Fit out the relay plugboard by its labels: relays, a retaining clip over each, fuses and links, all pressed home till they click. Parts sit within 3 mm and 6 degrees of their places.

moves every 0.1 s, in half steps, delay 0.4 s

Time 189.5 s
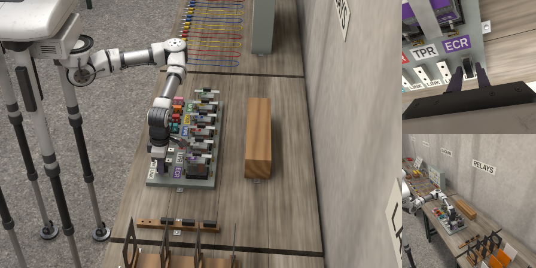C539 R464812587500600500491500400030e473745676

R501482498
R501464494500500500504
R504448474
R506448450
R509462419e513492419
R512480398
R513494384
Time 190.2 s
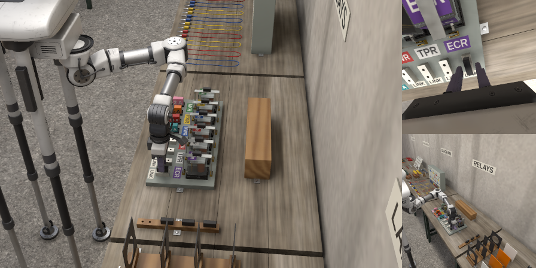C539 R464808586500600500491500400031e473744676

R514496383
R514496383
R514496383
R516498384
R514504387501498498500
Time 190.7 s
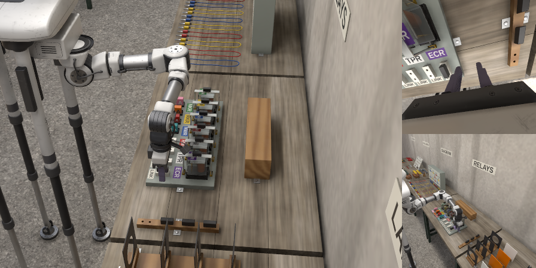C539 R467801563500600500491500400034e476741656

R512524409
R508544435
R508550467
R503542488
R501522498
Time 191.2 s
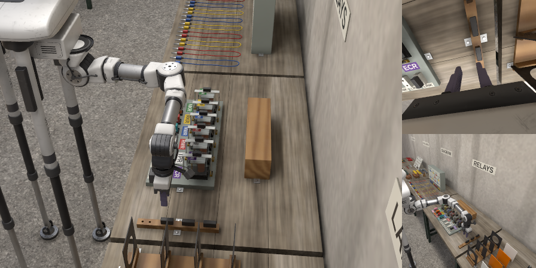C539 R470800535499600501492501400034e472742628

hold
R500502500
hold
hold
hold
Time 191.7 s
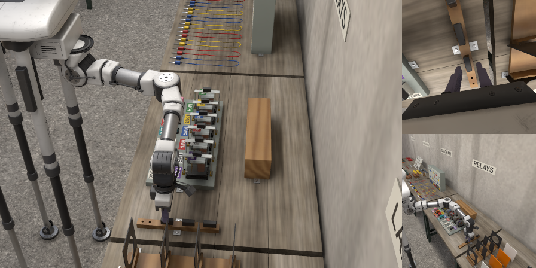C539 R471809529500600501492501400034e469746619

R498512503
R496526507
R499538506
R501538503
R500524500
hold
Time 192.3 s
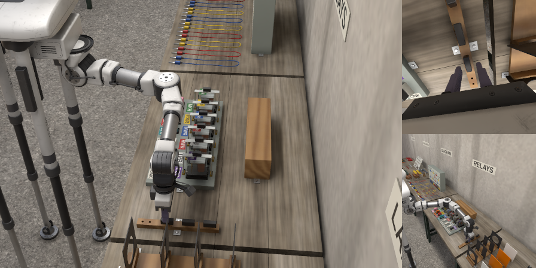C539 R471810529500600500492500400034e470747619

R500500500
R500500500500500500466
hold
R500502500
hold
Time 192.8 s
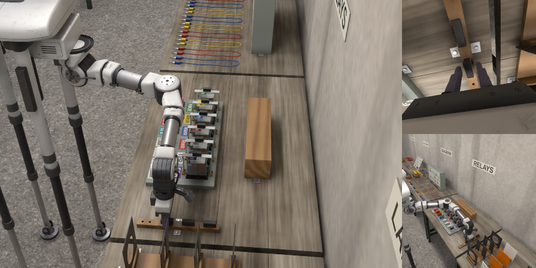C539 R471817529500600500492500400034e470750619

hold
hold
hold
hold
hold
hold
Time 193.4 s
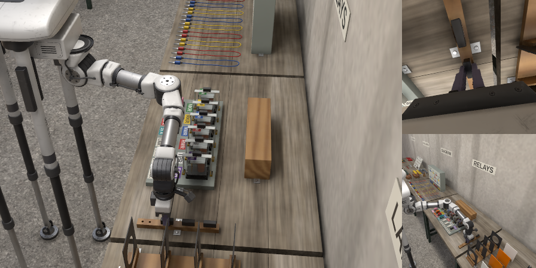C539 R471817529500600500492500400014e470750619

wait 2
R500480500
R500460504
R500440523
R497436547
R494446580
R493466605
R492478619499500502500
R490480622
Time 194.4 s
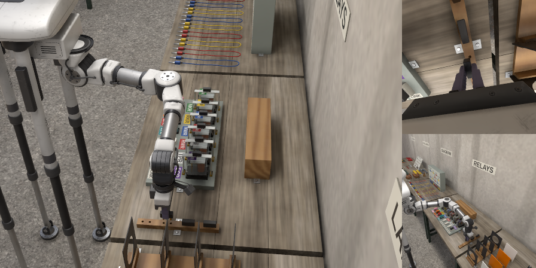C539 R471809532500600500492500400014e470747621

R490480622e508494619
R490482622
R490484622
R492484623
R492486623
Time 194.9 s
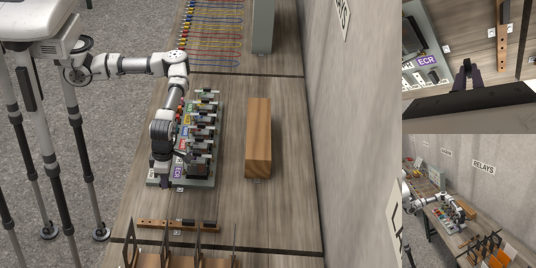C539 R469801556500600499492499400014e476741647

R492494619
R492516595
R494538569
R496546537
R500540516
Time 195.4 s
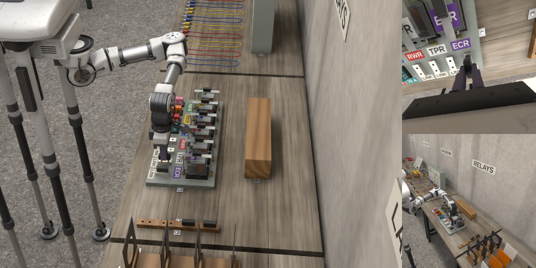C539 R466797589500600500492500400014e473739677

R500522504
hold
R500500500
hold
hold
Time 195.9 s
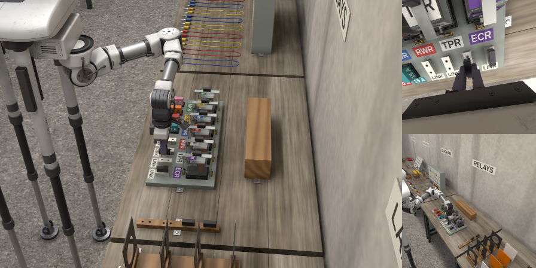C539 R465805602500600500492500400014e468742692

R500508500500502500500
R500514500
R500520500
R500520500
R500528500
R500536500
R500540500
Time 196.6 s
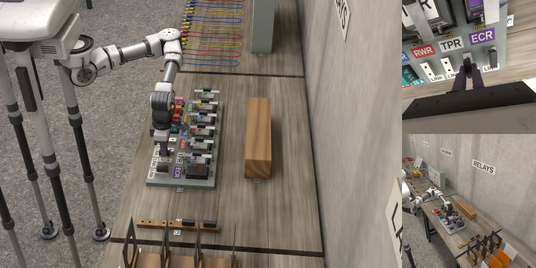C539 R465807602500600500491500400014e468743692

R500534500
R500536500
R500534500
R500520500
R500504500
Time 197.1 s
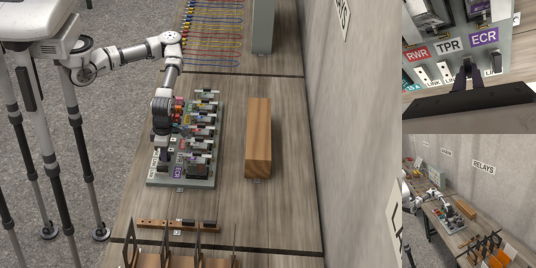C539 R465813602500600500491500400014e468746692

R500500500
R500498500
R500496500e500506500
hold
hold
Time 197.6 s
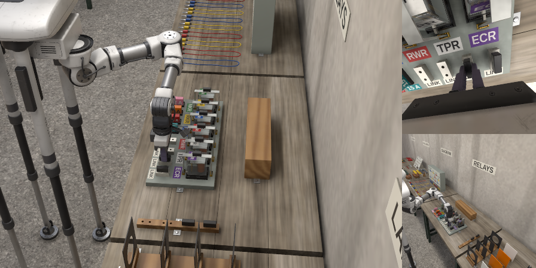C539 R465813602500600500491500400014e468746692

hold
R500498500500500500516
hold
hold
hold
hold
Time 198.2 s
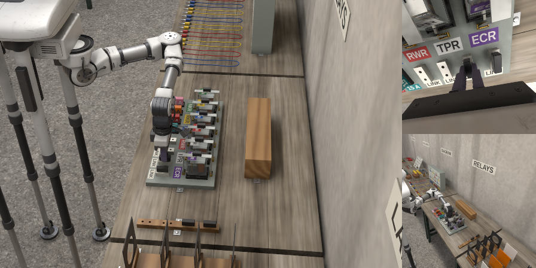C539 R465813602500600500491500400014e468747692

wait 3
R501484498
R501466494500500500504
R506448478
R513446459
R523462430
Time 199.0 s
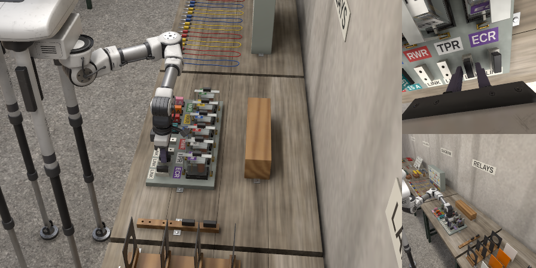C539 R465812602500600500491500400030e468747692

R530482406
R533494394
R533496394
R533498394
R533498394
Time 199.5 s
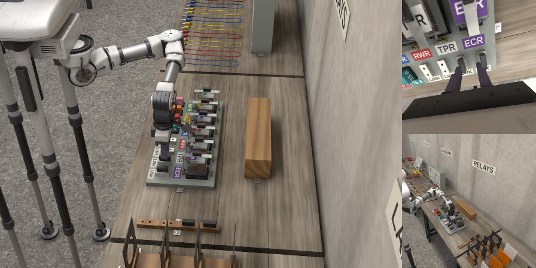C539 R467802594500600500491500400034e471741685

R534500392
R534498392
R534498392
R536498393
R536502393
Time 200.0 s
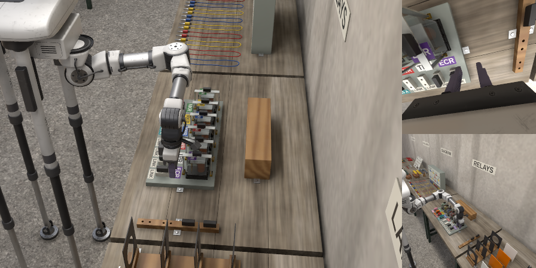C539 R476800568500600500491500400034e476741658

R534508397
R526526418
R519546444
R511550474501498498500
R506540490
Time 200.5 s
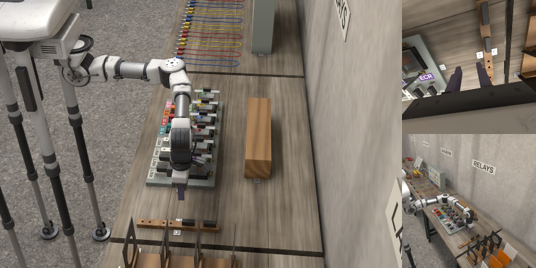C539 R484799541499600500491500400034e473742631

R501522498
hold
hold
R502500501
hold
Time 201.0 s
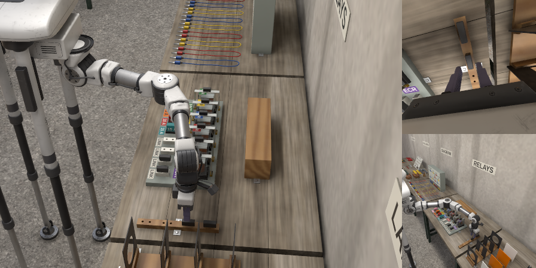C539 R488808528499600501492500400034e468747616

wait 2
R501512498
R501526498
R501538498
R500536500
R498524499
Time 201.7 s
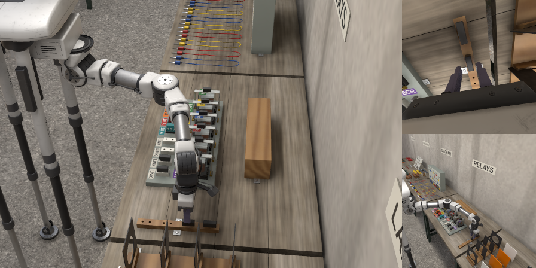C539 R488809528500600500492500400034e468747616

hold
hold
R502500501498500499466
hold
hold
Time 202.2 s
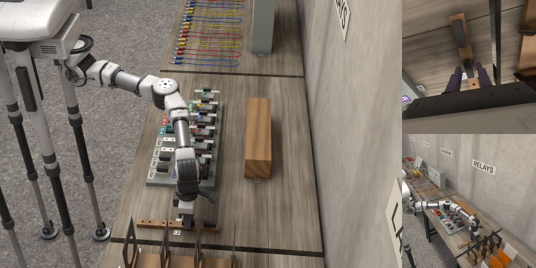C539 R488816528500600500492500400034e468751616

hold
hold
hold
hold
hold
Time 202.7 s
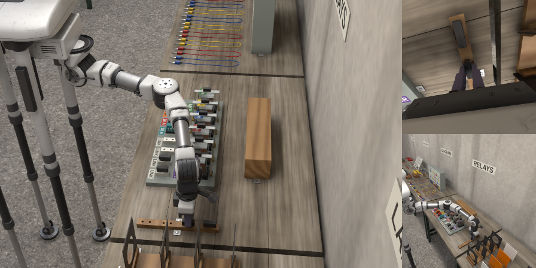C539 R489816528500600500492500400014e468751616

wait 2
R500484500
R498464503
R496440514
R492432533
R487436560
R480446584
R475454600
R473458603e521480606
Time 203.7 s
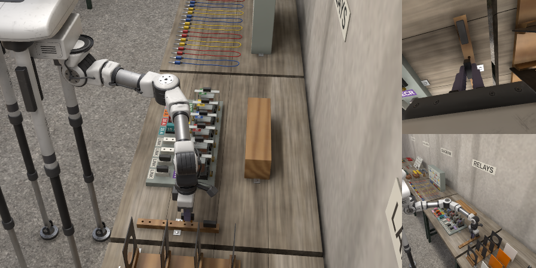C539 R488808530500600499492500400014e469748618

R475462604e515484604
R476462602
R475460604501500503500
R473462603
R475464604
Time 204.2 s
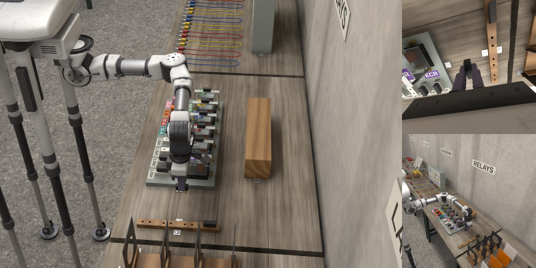C539 R483796551501600499492499400014e475740640

R474472606
R476486607
R473504607
R474522606
R475532604
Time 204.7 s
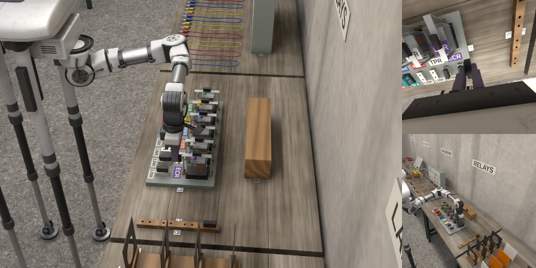C539 R476787577501600499492500400014e475735665

R477540601
R476546595
R480556572
R487562546e474538547
R494554522e487536525
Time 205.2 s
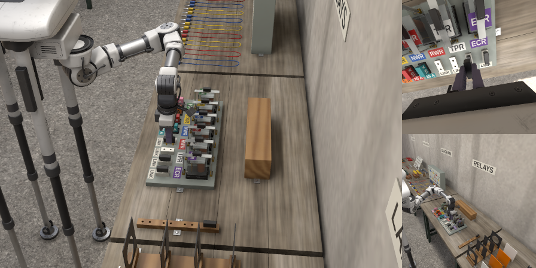C539 R470791604500600500492500400014e467736691

R498540508
R501520503
R500508500
hold
hold
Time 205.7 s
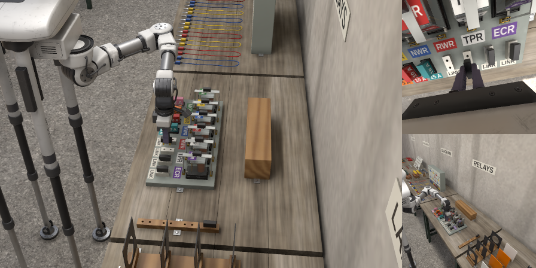C539 R466804617500600500492500400014e459745707

hold
R501506498500502500500
R503514499
R503518499
R500520500
R500528500
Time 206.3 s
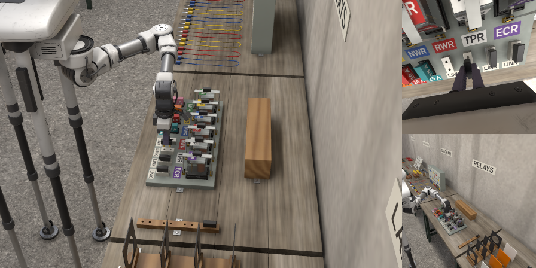C539 R466806617500600500492500400014e459746707

R500536500
R500538500
R498534499498500499500
R498536499
R500534500
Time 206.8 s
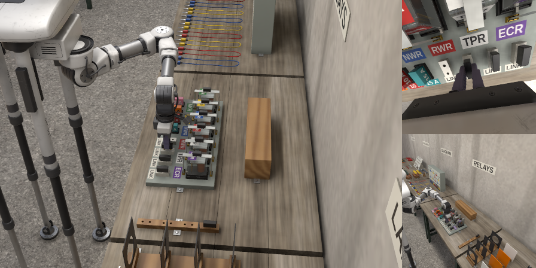C539 R467812617500600501491501400014e459748707

R500520500
R500504500
R500500500
R500498500
hold
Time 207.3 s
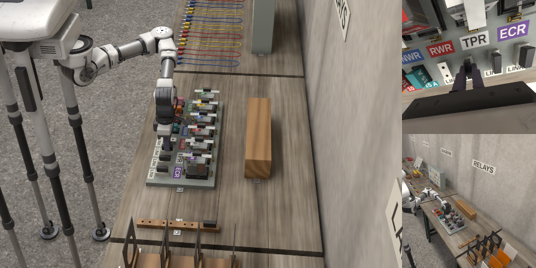C539 R467813617501600500491500400014e459749707

hold
hold
R500498500499500502516
hold
hold
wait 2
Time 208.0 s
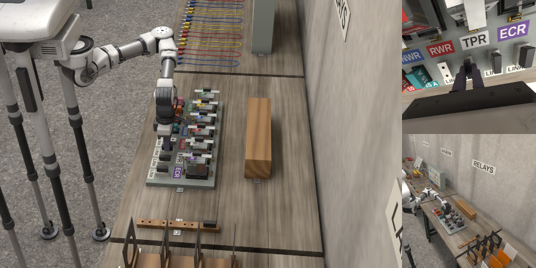C539 R467813617501600500491500400014e459749707

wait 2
R501484494
R505464487500500500504
R514446469
R523442446
R532442423
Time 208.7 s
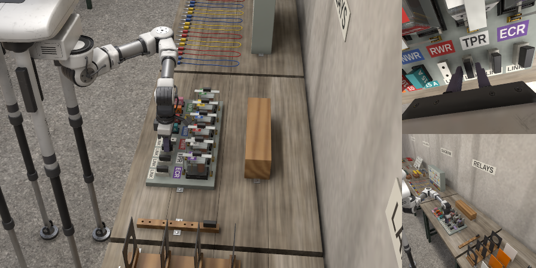C539 R467812617500600500491500400030e459749707

R540446410503500499500
R543456400
R545468394
R547486391
R547498391
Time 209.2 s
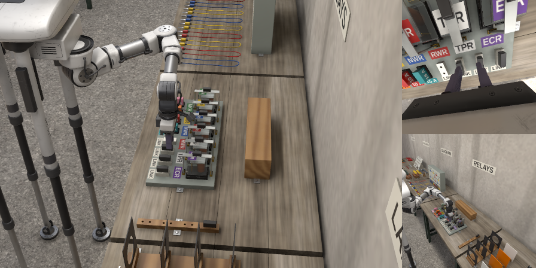C539 R471800607500600500491500400034e465743698

R547510391
R549518392
R549524392
R549524392
R547526391
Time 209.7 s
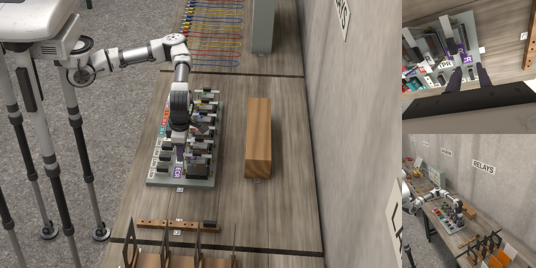C539 R482793581500600501491501400034e474739671

R549526392
R549526392
R549526394
R542534406499500497500
R534542427
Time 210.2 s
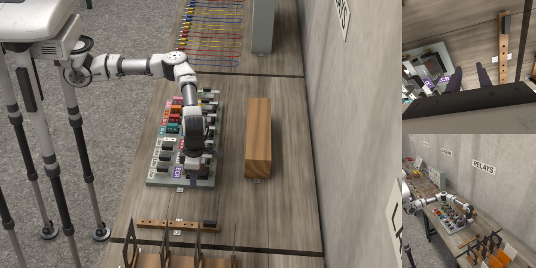C539 R494797554499600500491500400034e475742642

R522542455
R512536479
R508524495
hold
hold
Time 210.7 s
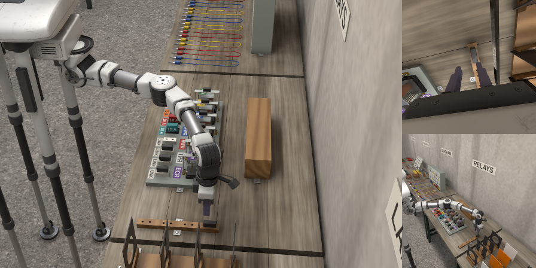C539 R504804529499600500491500400034e466747611

hold
hold
R498512499
R497524498500502500500
R497536498
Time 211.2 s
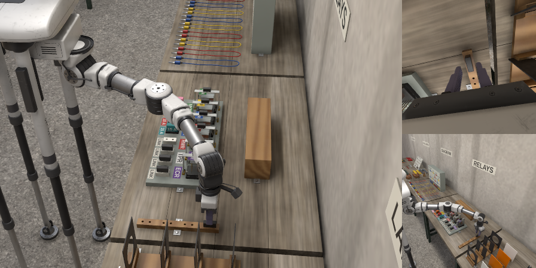C539 R506809527500600500491500400034e463749607

R498536499
R500526500
hold
hold
R500500500500500500466
hold
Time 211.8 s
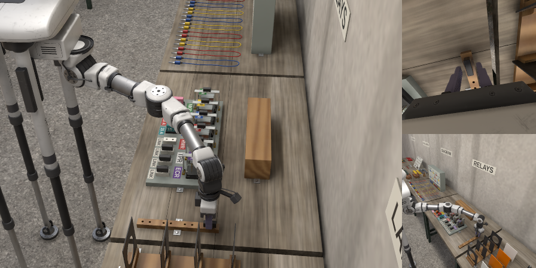C539 R506815526500600500491500400034e463752606

hold
hold
hold
hold
hold
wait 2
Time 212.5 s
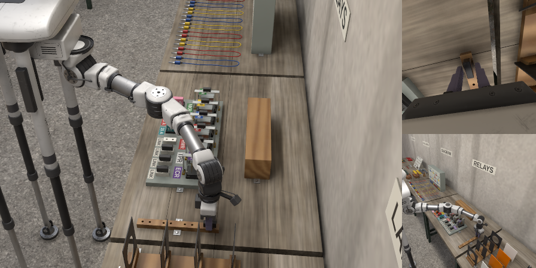C539 R506817526500600500491500400021e463753606

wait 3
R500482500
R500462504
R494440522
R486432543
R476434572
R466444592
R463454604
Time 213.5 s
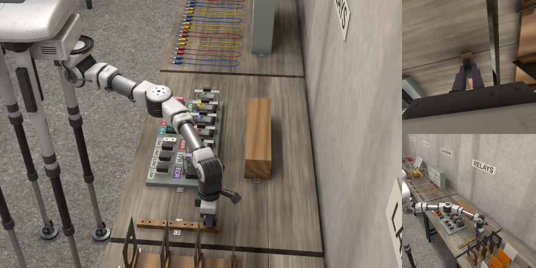C539 R506813527500600500490500400014e463751607

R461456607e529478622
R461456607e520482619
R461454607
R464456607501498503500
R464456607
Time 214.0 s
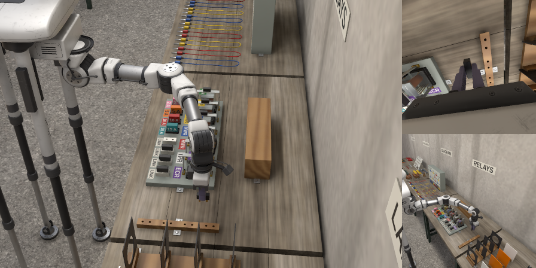C539 R499799544501600500490500400015e473742631

R461458607
R460462609
R461478612
R461494612
R461508612
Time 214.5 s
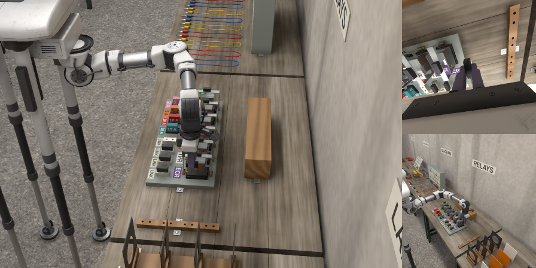C539 R490788571500600500491500400014e475737660

R461516612499500502500
R462528610
R461536607
R463546604
R465552598
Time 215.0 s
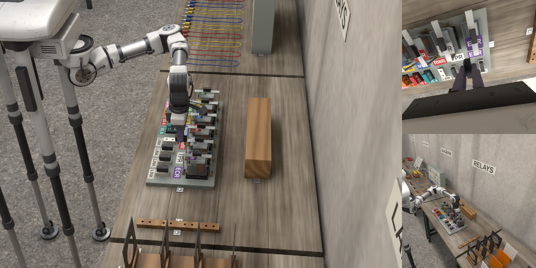C539 R480784598501600500491500400014e469735688

R472560579
R480564553e456544550
R489556526
R496542511
R498522503
